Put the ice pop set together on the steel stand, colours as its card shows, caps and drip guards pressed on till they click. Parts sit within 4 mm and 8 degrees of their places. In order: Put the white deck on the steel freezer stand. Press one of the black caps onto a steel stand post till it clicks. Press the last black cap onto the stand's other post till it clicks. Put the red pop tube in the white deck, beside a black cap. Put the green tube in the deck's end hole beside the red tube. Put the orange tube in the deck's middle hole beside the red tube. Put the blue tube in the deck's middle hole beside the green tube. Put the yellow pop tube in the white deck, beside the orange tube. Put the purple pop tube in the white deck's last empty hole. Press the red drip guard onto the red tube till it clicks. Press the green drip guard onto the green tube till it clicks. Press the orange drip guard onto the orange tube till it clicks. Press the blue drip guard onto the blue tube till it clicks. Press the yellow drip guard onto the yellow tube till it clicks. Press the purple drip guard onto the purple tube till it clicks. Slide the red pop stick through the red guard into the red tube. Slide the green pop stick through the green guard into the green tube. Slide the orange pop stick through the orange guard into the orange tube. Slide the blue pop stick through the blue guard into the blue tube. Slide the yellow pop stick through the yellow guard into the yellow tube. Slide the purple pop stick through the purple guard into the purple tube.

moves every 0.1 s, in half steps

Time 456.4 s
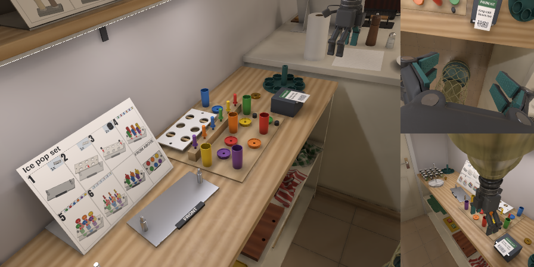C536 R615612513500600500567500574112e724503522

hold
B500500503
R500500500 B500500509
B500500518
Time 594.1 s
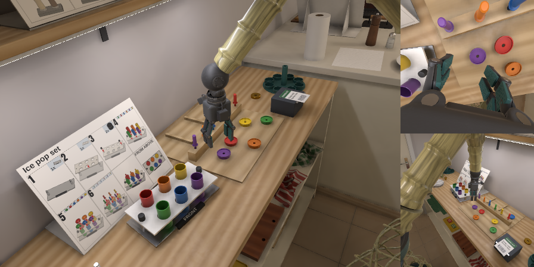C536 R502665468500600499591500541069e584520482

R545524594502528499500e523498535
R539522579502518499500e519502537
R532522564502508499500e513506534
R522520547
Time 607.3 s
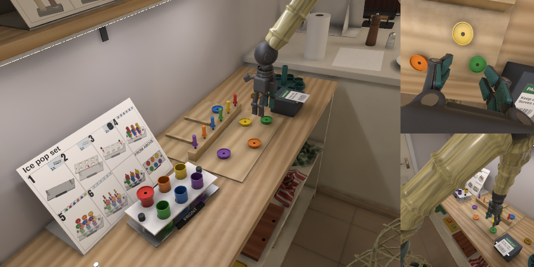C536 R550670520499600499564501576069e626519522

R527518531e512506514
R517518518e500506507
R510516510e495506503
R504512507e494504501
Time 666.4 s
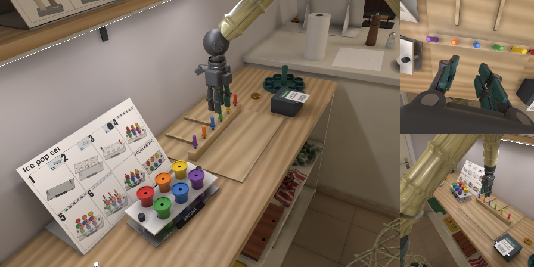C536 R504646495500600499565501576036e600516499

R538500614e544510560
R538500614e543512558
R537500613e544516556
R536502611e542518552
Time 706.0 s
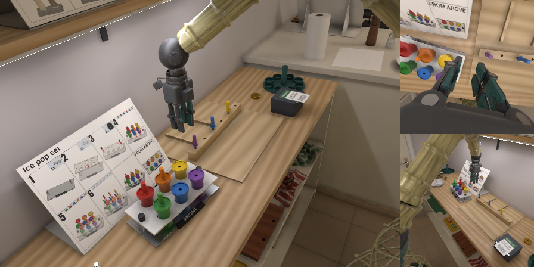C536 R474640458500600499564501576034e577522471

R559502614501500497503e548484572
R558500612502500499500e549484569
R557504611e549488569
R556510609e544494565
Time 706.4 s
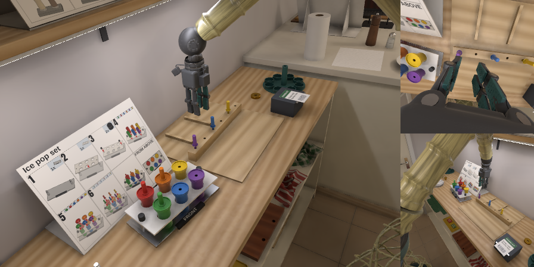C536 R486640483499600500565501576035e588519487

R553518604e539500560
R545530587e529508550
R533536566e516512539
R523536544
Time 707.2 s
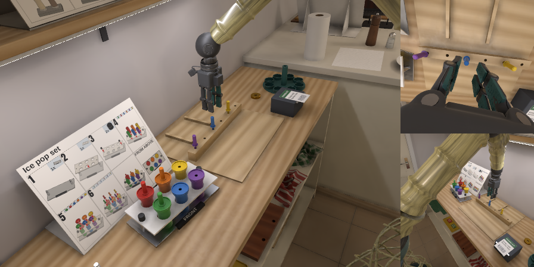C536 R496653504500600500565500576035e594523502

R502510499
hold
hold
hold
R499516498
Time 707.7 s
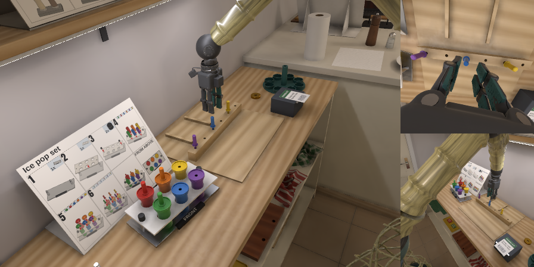C536 R497654504500600500565500576035e593523502

R498536497
R498550497
R499554498e478528506
R502550499e482526508
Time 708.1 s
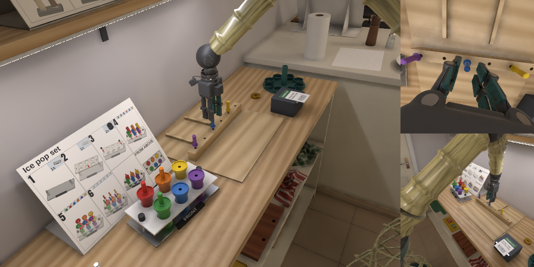C536 R496662503500600500565500576035e588528502

R503542501
R500530500
R501520497
R502510499
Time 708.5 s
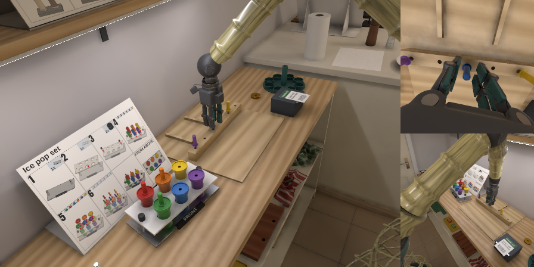C536 R496671503500600500565500576035e585531502

R500502500
hold
R500498500500500500465
hold
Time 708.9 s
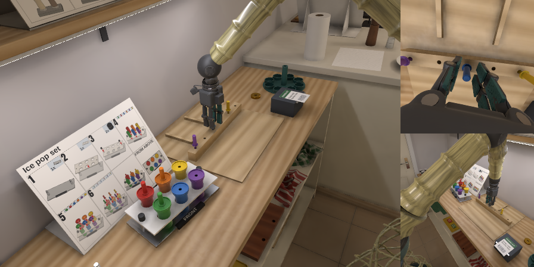C536 R496671503500600500565500576030e585532502

hold
hold
hold
hold
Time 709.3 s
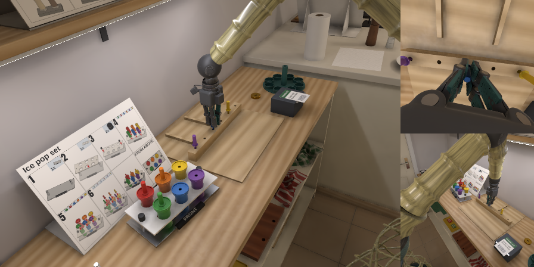C536 R496671503500600500565500576008e585532503

R499478498
R501456497
R501434497
R501424495e532466495
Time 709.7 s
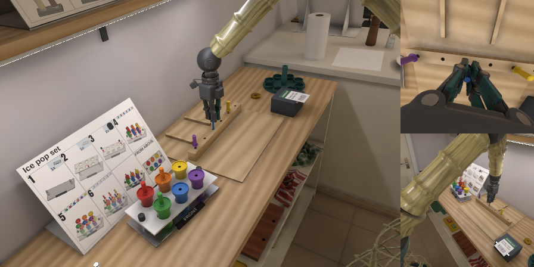C536 R496663503500600500565500576008e589527502

R494412478e530462488
R486410455e522460471
R477422423e505466453
R471440401e489472441
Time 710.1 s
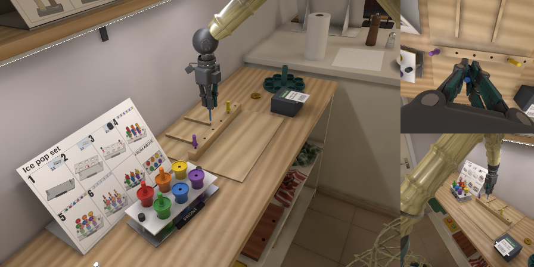C536 R494644494500600500565500576008e594519496

R468460389e477480435
R466476384e472490435
R466488384e467498434
R464494382e464500433
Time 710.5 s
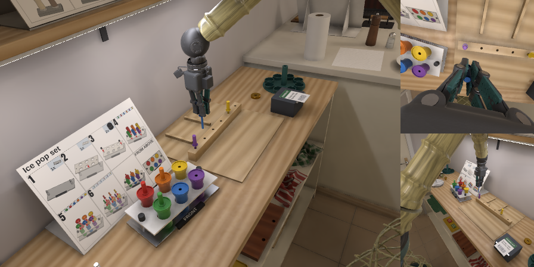C536 R487638469500600500565500576008e588516481

R466498381e463504431
R466500381e465508430
R465500384e466512432
R466500385e466514432
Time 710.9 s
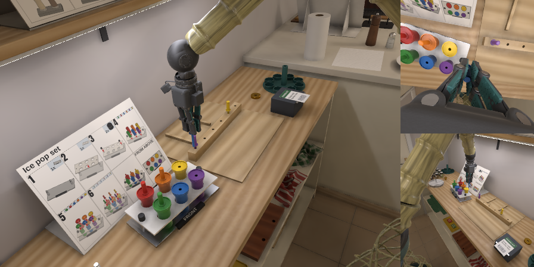C536 R479638443500600500565499576008e580517465

R467504387
R469506393
R474510407
R479514424
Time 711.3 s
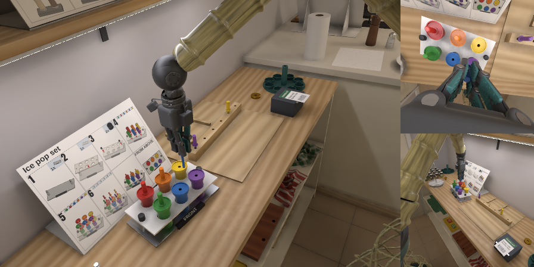C536 R472639420501600500565499576008e573521449

R485514446
R489514465
R494514478e488512495
R496514486
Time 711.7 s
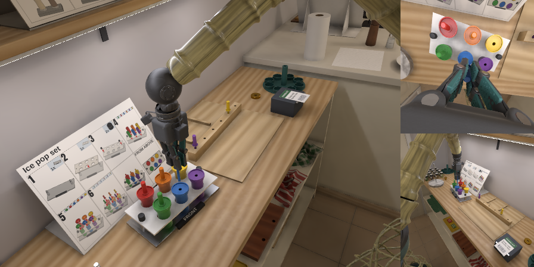C536 R470643411500600500565500576008e569525444

R498512492
R500510496
hold
hold
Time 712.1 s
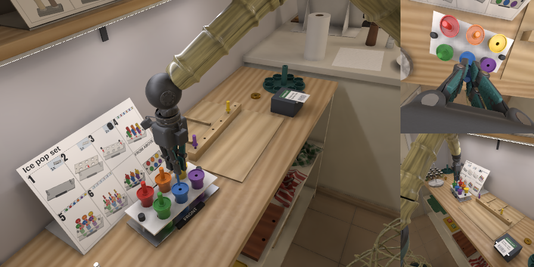C536 R470645410500600500565500576008e568526443

hold
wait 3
R500502500
R500506500
R500510500
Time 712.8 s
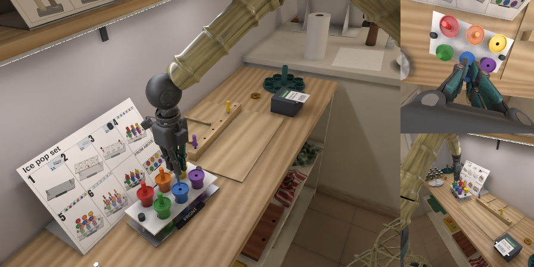C536 R470645410500600500565500576008e568526443

R500510500
R500510500
R500510500
R500510500
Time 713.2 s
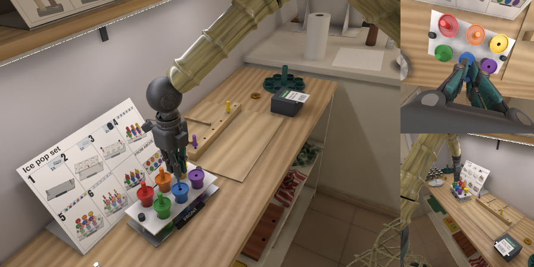C536 R469648410500600500565500576008e567527443

R500510500
R502510499
R502510499
R500510500
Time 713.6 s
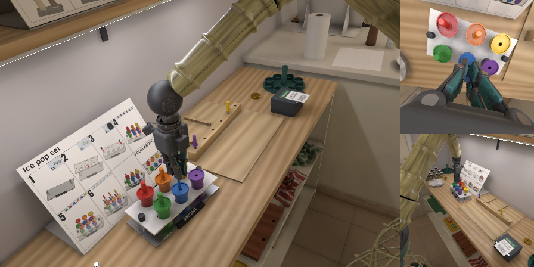C536 R470650410500600500565500576008e566528443

R500510500
R500510500
R500510500
R500510500
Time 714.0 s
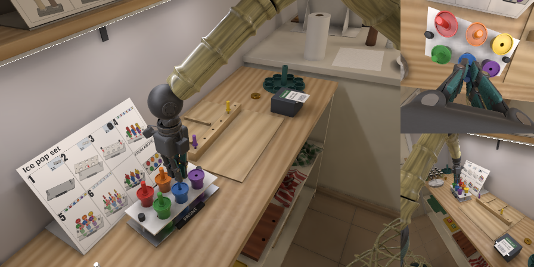C536 R470653410500600500565500576008e565529443

R500510500
R500510500
R502510499
R502512499
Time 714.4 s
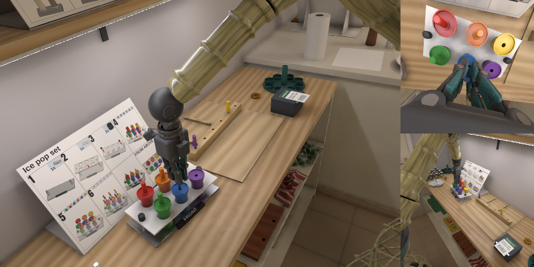C536 R470655410500600500565500576008e565530442

R500512500
R500510500
R500510500
R500510500
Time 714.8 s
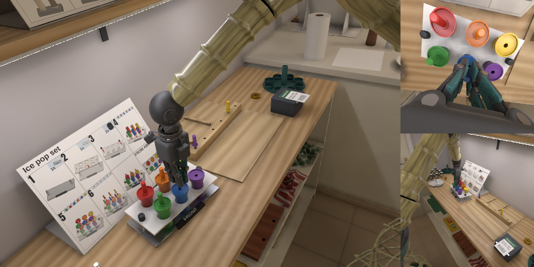C536 R470657410500600500565500576008e564531442

R500510500
R500510500
R502510499
R502510499
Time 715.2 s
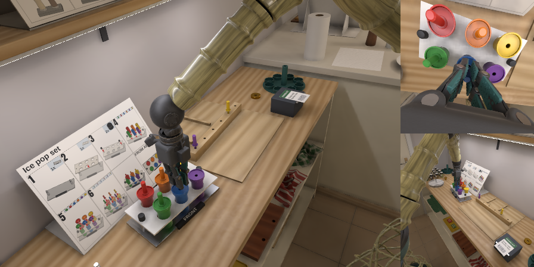C536 R470660410500600500565500576008e563532442

R500510500
R500510500
R500510500
R500510500
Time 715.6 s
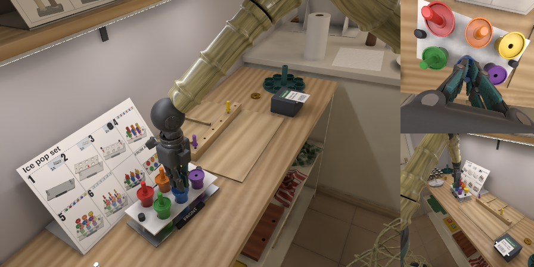C536 R470662410500600500565500576008e562534442

R500510500
R500508500
R500500500
hold
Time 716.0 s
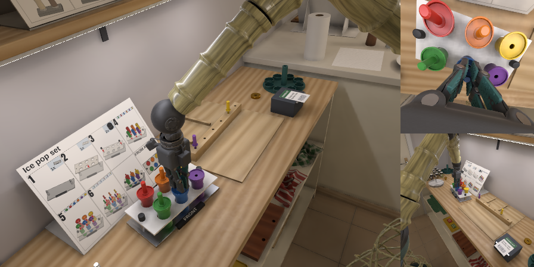C536 R470663410500600500565500576008e562534442

hold
hold
hold
hold
R500500500500502500524
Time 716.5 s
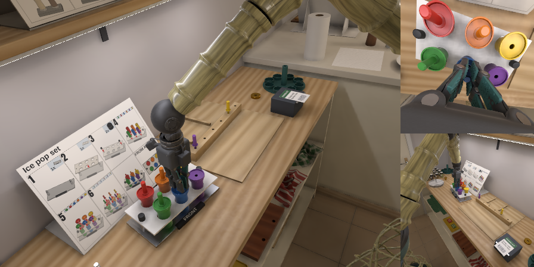C536 R470663410500600500565500576009e562534442

hold
hold
hold
hold
hold
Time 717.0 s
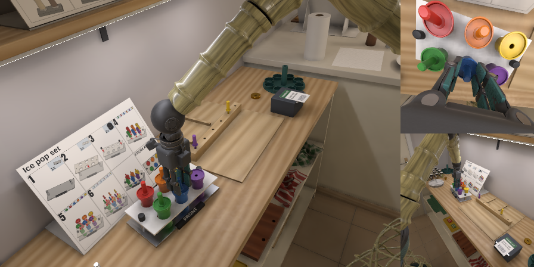C536 R469663410500600500565500576032e562534442

R502478499
R502456499
R502436503
R505430513
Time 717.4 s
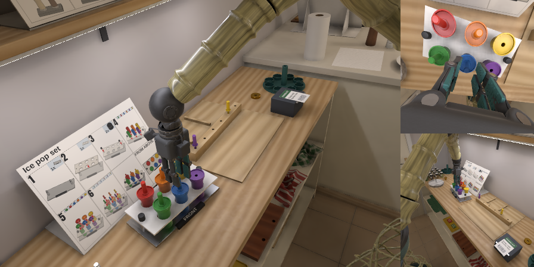C536 R470653410500600500565500576032e565530442

R517444546
R529466583e534464559
R538484605e534470575
R540496613e535476577
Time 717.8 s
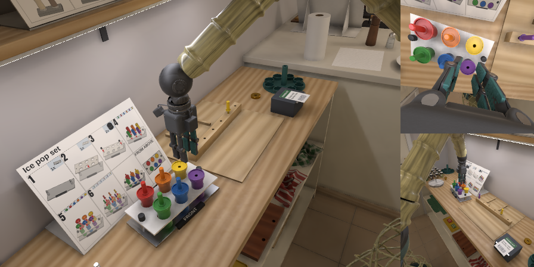C536 R476646429500600500565500576032e572522453

R540500613e535480572
R541498612e536482571
R541500612e536484571
R541500615e537488569
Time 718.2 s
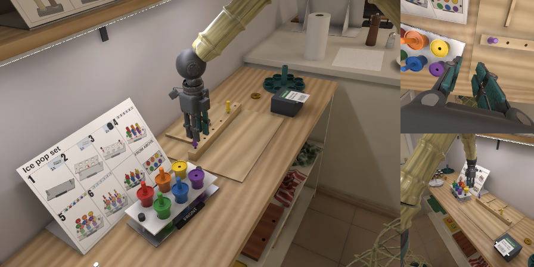C536 R484646451500600500565501576032e580518469

R541500615e539490568
R541500612e539494568
R541498612e541494567
R541500612e541498564
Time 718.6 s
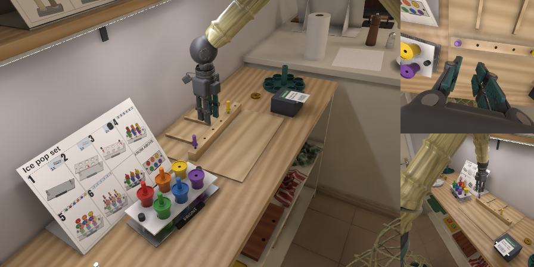C536 R493646476500600499565501576032e590516485

R540500613e541500564
R540500613e541504564
R540500613e543506563
R541502612e544508560
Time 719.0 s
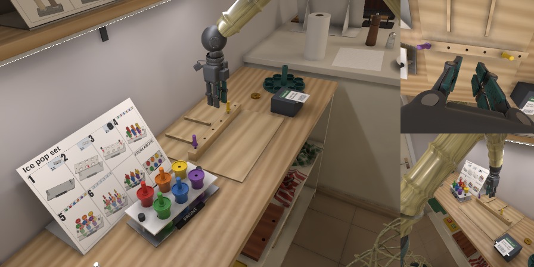C536 R503646504500600499565501576032e599517500

R539504609e539510556
R537508601e534514552
R532512588e528516544
R525514568e520514535
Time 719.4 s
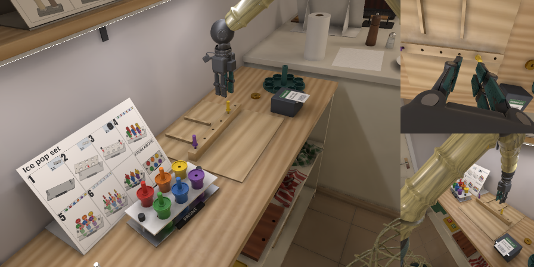C536 R510648524500600499565501576032e607520512

R518516547e511512524
R512516532e505512516
R507516521
R504514511
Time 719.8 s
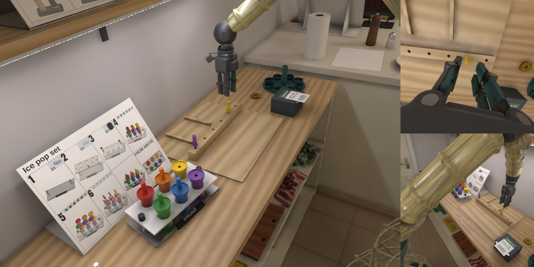C536 R513652532500600500565500576032e609523516

R501510506
R501506502
R502504499
hold
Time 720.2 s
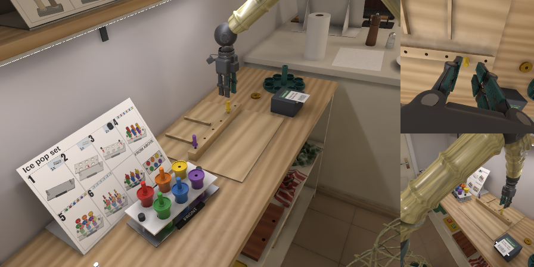C536 R513654533500600500565500576032e609524517

hold
R499498498
hold
hold
R499498498
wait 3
R499516498
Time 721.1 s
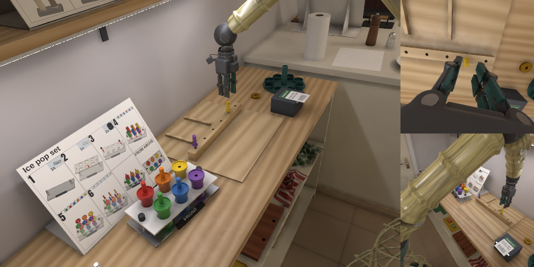C536 R513653533500600500565500576032e609524517

R500534496
R498550497
R499556498
R500550500e480524509
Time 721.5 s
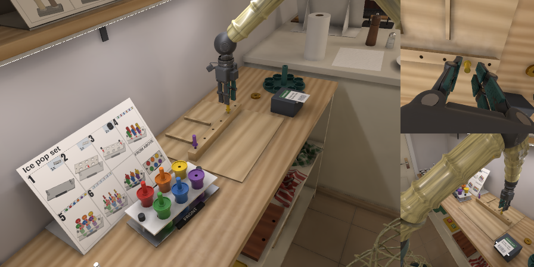C536 R513663533500600500565500576032e604528517

R502542499e484522509
R502530499e489514504
R501520497e492510502
R499508498e497504502
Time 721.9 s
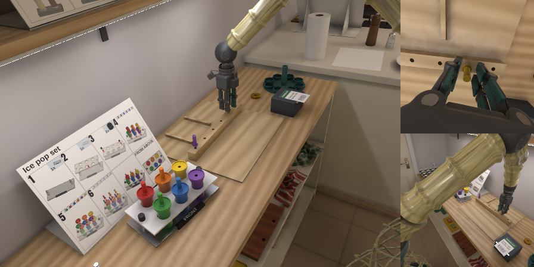C536 R513671533500600500565500576032e601531519

hold
hold
R502498499500500500468
hold
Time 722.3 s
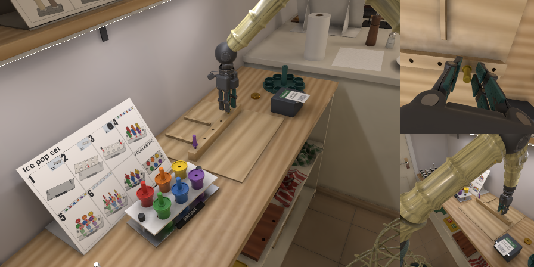C536 R513671533500600500565500576028e601532519

hold
R499500498
hold
hold
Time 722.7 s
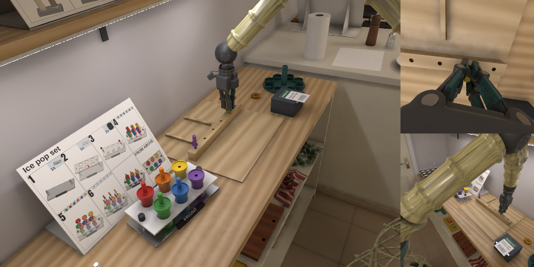C536 R513671532500600500565500576008e601532519

R500478500
R500456500
R499436498
R499424494e531466489
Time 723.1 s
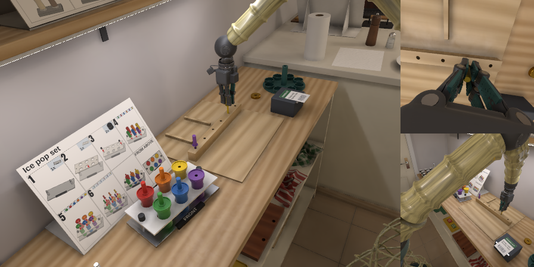C536 R513665533500600499565500576008e604528518

R491412480e531462482
R483410462e520460470
R469420435e500462456
R459436413e484468447
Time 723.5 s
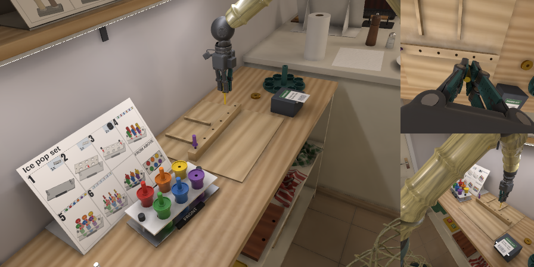C536 R509644524500600500565500576008e608519511

R452456401e470478444
R449472395e463486443
R449486391e457492442
R448492389e454496441
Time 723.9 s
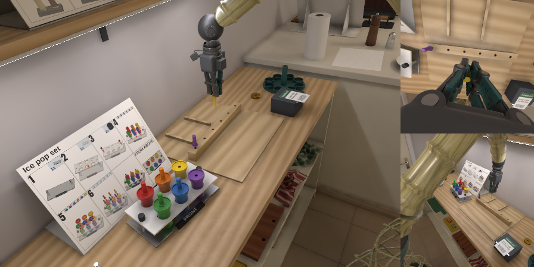C536 R498638502500600500565500576008e600515498

R449498391e452500440
R449500391e452504440
R449500391e453506439
R449500391e454508436
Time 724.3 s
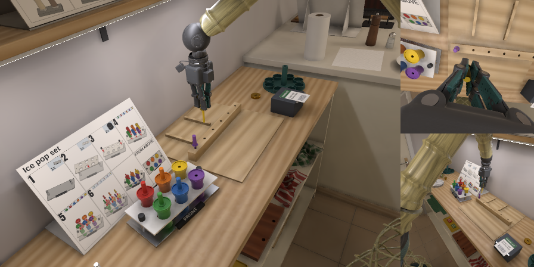C536 R487637478501600500565500576008e589516484

R449500391e454512436
R449500391e456514435
R450504397e457518437
R454508404e460522442
